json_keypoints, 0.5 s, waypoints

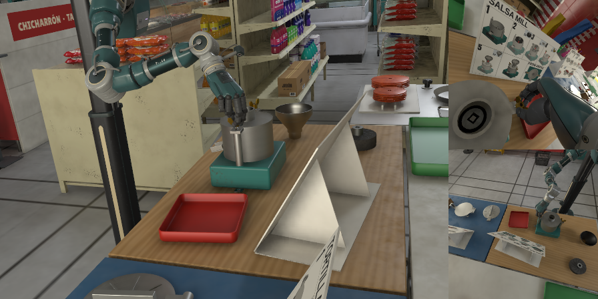R 498 -497 202, -1 0 -100, 64 -77 -1, 8, tips 16 36 124, 24 61 125, 6 58 126, -10 40 57, -21 40 52. Base. Camera 690 -1708 588, -17 92 -36, 98 15 -9
{"arm": {"points": [499.3, -497.0, 321.7, 489.1, -486.2, 201.8, 507.3, -507.8, 201.6], "thumb": [15.8, 36.4, 124.2], "index": [23.8, 61.4, 125.4], "middle": [6.3, 57.8, 125.7], "ring": [-9.9, 40.4, 57.4], "little": [-21.4, 40.5, 52.0]}, "base": [0.0, 0.0, 0.000]}

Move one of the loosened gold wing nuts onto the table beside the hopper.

{"arm": {"points": [514.0, -473.7, 364.4, 506.4, -466.2, 244.5, 519.7, -481.1, 244.3], "thumb": [14.8, 49.4, 119.2], "index": [22.2, 53.0, 122.8], "middle": [5.7, 49.2, 121.5], "ring": [-10.1, 42.2, 56.0], "little": [-21.4, 41.5, 50.8]}, "base": [0.1, -0.2, 0.001]}
